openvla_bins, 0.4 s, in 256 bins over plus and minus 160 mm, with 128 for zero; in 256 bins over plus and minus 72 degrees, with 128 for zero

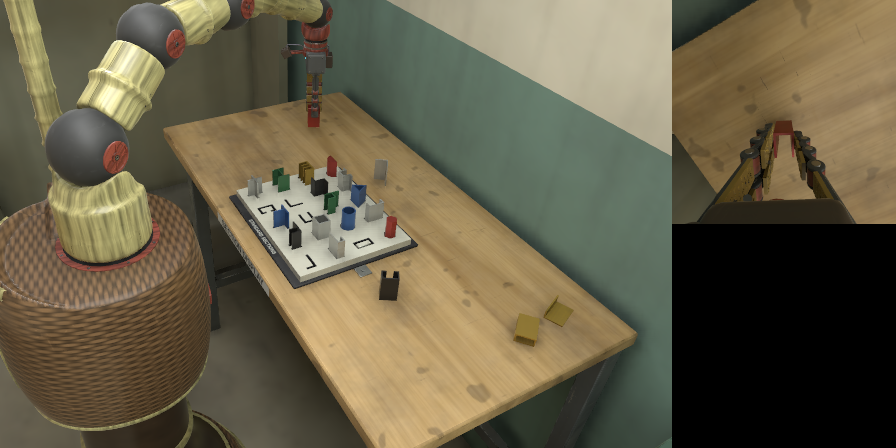R -63 -336 1746, -4 79 61, 8 62 -78, 25. Base. Camera 876, 4 -79 -61

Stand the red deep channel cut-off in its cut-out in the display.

129 113 116 128 128 128 0 128 128 128
